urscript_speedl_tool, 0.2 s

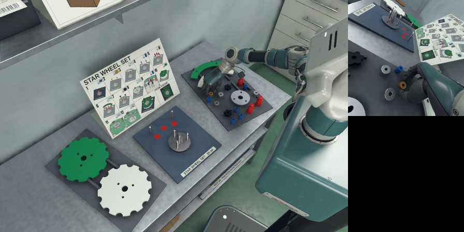R 196 1016 901, 0 100 0, -92 0 -38, 27, tips 15 26 125, 23 68 126, 6 69 125, -10 40 66, -22 39 59. Base. Camera 1812, 0 80 59, 100 -1 0

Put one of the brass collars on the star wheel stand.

speedl(in_tool([0.002, 0.003, 0.022, 0.00, 0.00, 0.00]), a=5)
rq_move(182)
set_thumb([0.000, 0.000, 0.000])
set_index([0.000, 0.000, 0.000])
set_middle([0.000, 0.000, 0.000])
set_ring([0.000, 0.000, 0.000])
set_little([0.000, 0.000, 0.000])
set_base([0.000, 0.000, 0.00])
